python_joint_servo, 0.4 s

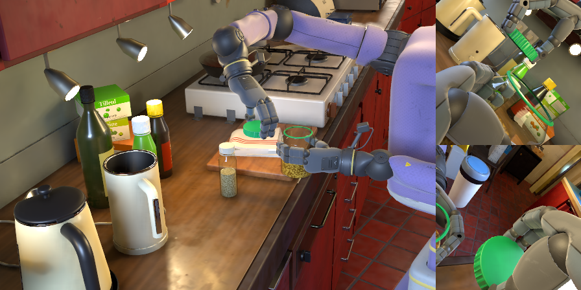R joints -49 117 58 84 134 -69 -54, 513 -373 205, 0 1 -100, 41 91 1, 59, tips 18 4 106, 26 78 107, 7 78 107. L joints 56 -17 -76 69 -12 -11 146, 413 -338 129, -28 -96 1, -96 28 0, 71, tips 17 6 105, 26 -81 108, 7 -81 108. Torso joints 340. Camera 1391 261 666, -69 -59 -42, -63 77 -5
right.servo_j([-0.848, 2.036, 1.020, 1.464, 2.345, -1.200, -0.948])
right.gripper.move(0.059)
right.move_thumb(0.018, 0.004, 0.106)
right.move_index(0.026, 0.078, 0.107)
right.move_middle(0.007, 0.078, 0.107)
left.servo_j([0.971, -0.292, -1.331, 1.210, -0.214, -0.192, 2.554])
left.gripper.move(0.071)
left.move_thumb(0.017, 0.006, 0.105)
left.move_index(0.026, -0.081, 0.108)
left.move_middle(0.007, -0.081, 0.108)
torso.move(0.340)

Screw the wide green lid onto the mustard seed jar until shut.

right.servo_j([-0.964, 2.209, 1.115, 1.222, 2.501, -1.648, -1.581])
right.gripper.move(0.044)
right.move_thumb(0.019, 0.043, 0.099)
right.move_index(0.026, 0.048, 0.100)
right.move_middle(0.007, 0.062, 0.105)
left.servo_j([0.973, -0.291, -1.333, 1.212, -0.212, -0.194, 2.554])
left.gripper.move(0.056)
left.move_thumb(0.017, -0.015, 0.107)
left.move_index(0.026, -0.049, 0.102)
left.move_middle(0.007, -0.063, 0.107)
